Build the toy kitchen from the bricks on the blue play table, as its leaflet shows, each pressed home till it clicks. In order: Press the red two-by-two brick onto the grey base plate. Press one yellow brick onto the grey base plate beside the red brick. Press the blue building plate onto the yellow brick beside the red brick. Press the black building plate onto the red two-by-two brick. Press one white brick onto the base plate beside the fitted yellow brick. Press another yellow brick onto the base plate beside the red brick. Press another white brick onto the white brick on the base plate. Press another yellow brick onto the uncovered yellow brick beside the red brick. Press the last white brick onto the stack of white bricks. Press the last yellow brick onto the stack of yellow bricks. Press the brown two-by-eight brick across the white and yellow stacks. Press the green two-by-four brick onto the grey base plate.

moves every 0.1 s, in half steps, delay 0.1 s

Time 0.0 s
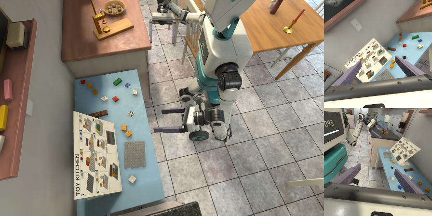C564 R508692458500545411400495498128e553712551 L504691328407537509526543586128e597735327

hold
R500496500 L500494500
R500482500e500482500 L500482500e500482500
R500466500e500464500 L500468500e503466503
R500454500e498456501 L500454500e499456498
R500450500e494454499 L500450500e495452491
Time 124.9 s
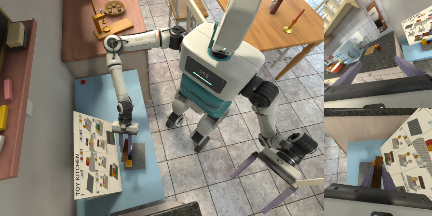C564 R460741300497578438400500506030e449652408 L583670249428537441457543579128e649714313

R505540493496478501500
R502530499498488501500e502518499
R500518500e502520499
Re500512503
hold
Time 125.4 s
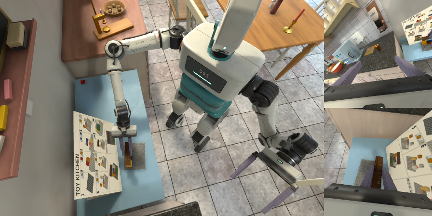C564 R461749298505577436400500492030e450656405 L583670249428537441457543579128e649714314

hold
hold
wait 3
R500502500
R502502499
R502502499
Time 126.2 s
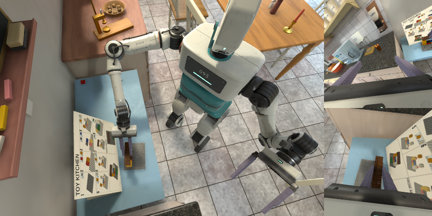C564 R461749298505577436400500492030e450657405 L583670249428537441457543579128e649714313

R502502499
R500504500
R500506500
R500508500
R500512500
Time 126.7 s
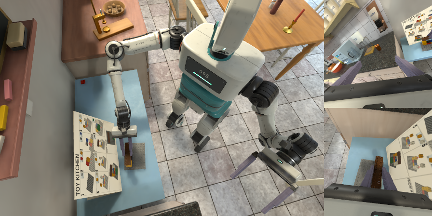C564 R461750298505577436400500492030e450657404 L583670249428537441457543579128e649714313

R501518502503502500500
R500524503
hold
hold
R501522504504500499500
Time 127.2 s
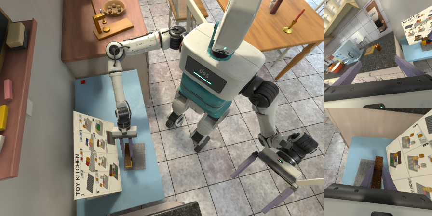C564 R461751298504577436400499493030e450659404 L583670249428537441457543579128e649714313

R500526503
hold
hold
hold
R501514507502500499500
R501504507502500499516
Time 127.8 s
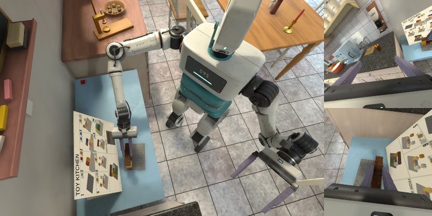C564 R461751297504576436400499492030e450659403 L583670249428536441457543579128e649714313

R499502506
hold
R501502502
hold
hold
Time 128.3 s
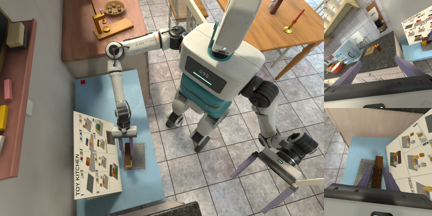C564 R461751298505577436400500492046e450659404 L583670249428537441457543579128e649714313

hold
hold
R500486500
R500472500500502500500
R498462504500512500500
R493460511500524500540
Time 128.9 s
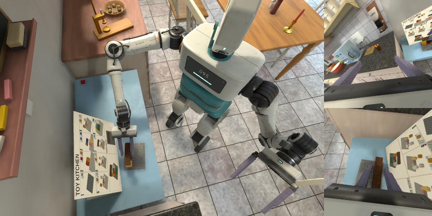C564 R461749298505577436400500493046e450657405 L583670249428537441457543579128e649714313

R488462523500532500540e494502531
R484468534500536500540e493504539
R480474549498538501531e494508546
R477480564500540500500
R473484581499538498500
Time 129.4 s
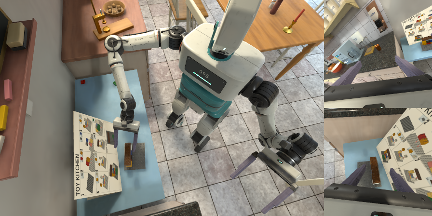C564 R458738306485577438402499522092e448658415 L583670249428537441457543579128e649714313

R470490593499538498500
R471496601500536500500e502502573
R470500603500534500500e506498572
R471504601500534500500
R472506597502536499500
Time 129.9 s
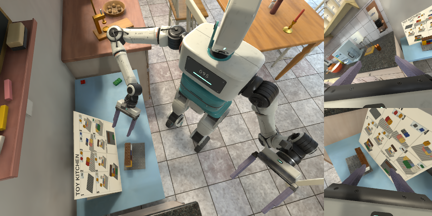C564 R450735332465576445416500554092e448659435 L583670249428537441457543579128e649714313

R473504594503538500500
R473506594501538502500
R474506595500538500500
R474504595500538500500
R474504595500538500500e518492542
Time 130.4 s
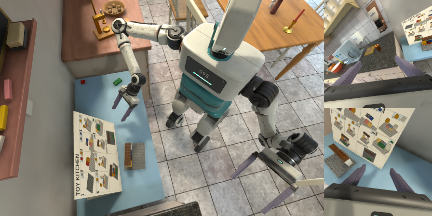C564 R443737355450576459437500578092e452660451 L583670249428537441457543579128e649714313

R474504595502538499500e519488539
R474502595502538499500
R475504597501538502500
R475504597501538502500
R475504597500538500500
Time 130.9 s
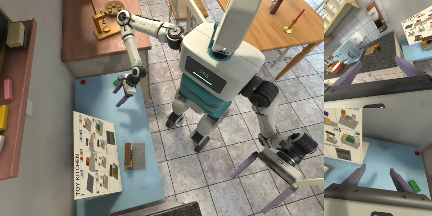C564 R436738385438576482473500596092e458658464 L583670249428537441457543579128e649714313

R476506601502538499500
R477506603502536499500
R476510601500538500500
R478516597501538502500
R482522589501538502500
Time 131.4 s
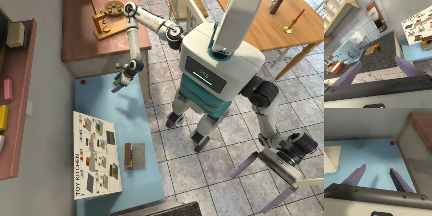C564 R429739412436577505508501600092e467653476 L583670249428537441457543579128e649714313

R484528579500538500500
R487532570502538499500
R491538559502538499500
R492544545500538500500
R496548534500536500500
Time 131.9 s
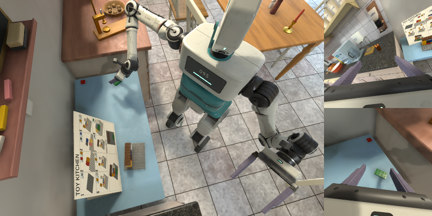C564 R425747433442577527543500590092e468653477 L583670249428537441457543579128e649714313

R500548523500532500500
R503544513500528500500
R501532504500518500500
R500520500
R500508500
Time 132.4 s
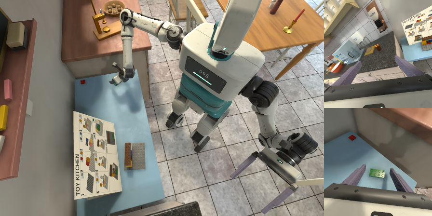C564 R425759439452577542566500575092e461659468 L583670249428537441457543579128e649714313

hold
hold
R499514498e492502486
R499526498
R499528498500502500500
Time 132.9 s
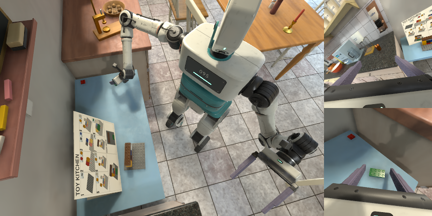C564 R425762439452577542566500575092e460659466 L583670249428537441457543579128e649714313

R501526502
R501516502
hold
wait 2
R500500500500500500460
R500500500500500500460
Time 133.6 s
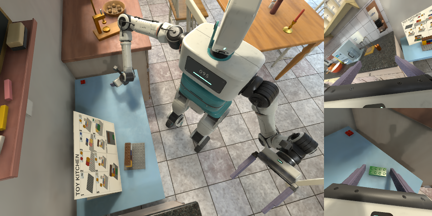C564 R425767439452577543567500574092e458661463 L583670249428537441457543579128e649714313

R500500500500500500460
R502500499500500500460
R500500500500500500460
R500500500500500500490
R500500500500500500490
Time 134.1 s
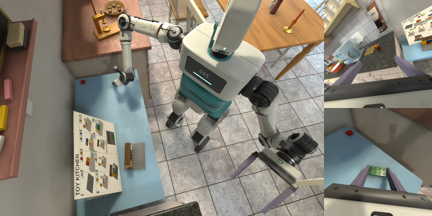C564 R425767439452577543567500574062e458661463 L583670249428537441457543579128e649714313

R500500500500500500490
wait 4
R500486500500498500500
R501468494500496500500
R507448477500488500500
R516436456500482500500
R527442432500480500500
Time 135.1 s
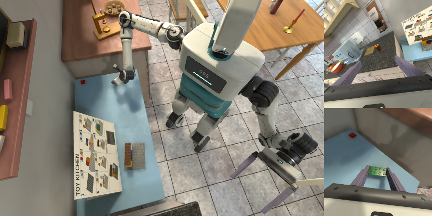C564 R425762438451577541565500576062e460659466 L583670249428537441457543579128e649714313

R535460410501480502500
R539478399503482500500
R541490395502484499500e461524413
R543498397500486500500e464524404
R543502397500486500500e471528400
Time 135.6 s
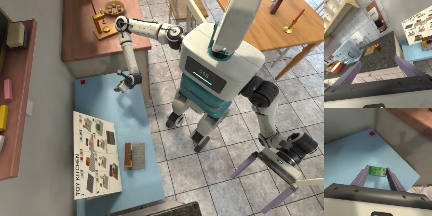C564 R435750413444577531549500587062e454662454 L583670249428537441457543579128e649714313

R543504397500486500500e481532400
R543504397499486498500e489528401
R543504397499484498500e497524400
R541504395498484501500e504524399
R543504394498484501500e512524400
